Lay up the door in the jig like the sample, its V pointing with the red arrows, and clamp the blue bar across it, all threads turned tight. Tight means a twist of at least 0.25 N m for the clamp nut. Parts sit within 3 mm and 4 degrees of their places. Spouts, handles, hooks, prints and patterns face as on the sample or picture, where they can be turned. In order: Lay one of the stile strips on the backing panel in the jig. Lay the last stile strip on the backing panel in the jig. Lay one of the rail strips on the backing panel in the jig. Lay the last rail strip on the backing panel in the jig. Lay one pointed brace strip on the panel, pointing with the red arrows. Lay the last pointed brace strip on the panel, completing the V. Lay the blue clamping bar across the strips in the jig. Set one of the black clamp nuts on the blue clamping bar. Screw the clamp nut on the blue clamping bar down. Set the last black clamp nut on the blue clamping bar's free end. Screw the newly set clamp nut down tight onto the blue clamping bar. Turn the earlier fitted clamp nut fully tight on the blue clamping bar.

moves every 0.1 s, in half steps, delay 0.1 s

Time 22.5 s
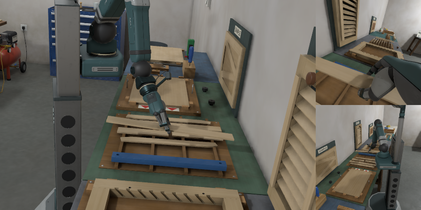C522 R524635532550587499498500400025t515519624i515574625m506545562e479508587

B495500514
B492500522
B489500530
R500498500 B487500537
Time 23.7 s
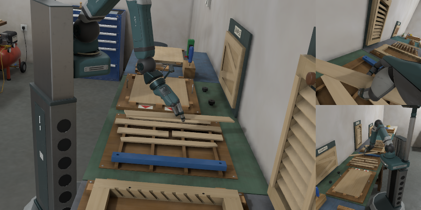C522 R537635563547587517535500406025t515519624i515574625m506545562e475508598

B472498579
B471498582
B470497582
R500500500 B470497583
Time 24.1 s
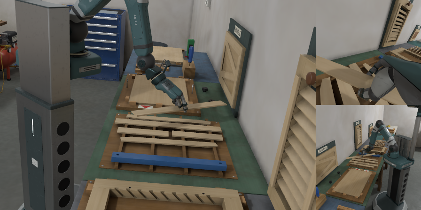C522 R538635585541587528556500417025t515519624i515574625m506545562e470508604

B470497581
B471498580
B471498579
B472498578
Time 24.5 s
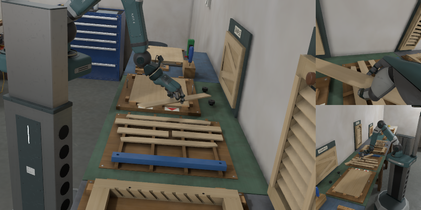C522 R534635607533587538575500434025t515519624i515574625m506545562e464508608

B473498575
B475498571
B476498566
B478498562
